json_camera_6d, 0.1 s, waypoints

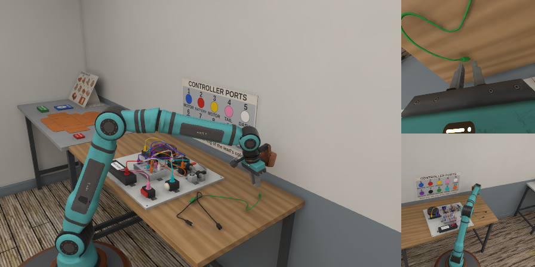R 242 216 1356, 20 87 45, -48 -31 82, 19. Base. Camera 725, 3 -94 -33
{"arm": {"position": [0.242, 0.216, 1.356], "rotation": [-0.852, 0.383, -0.358, -0.483, -0.307, 0.820], "gripper": 0.019}, "base": [0.000, 0.000, 0.000]}

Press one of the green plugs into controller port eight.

{"arm": {"position": [0.259, 0.216, 1.342], "rotation": [-0.410, 0.545, -0.731, -0.907, -0.161, 0.389], "gripper": 0.019}, "base": [0.000, -0.001, 0.000]}
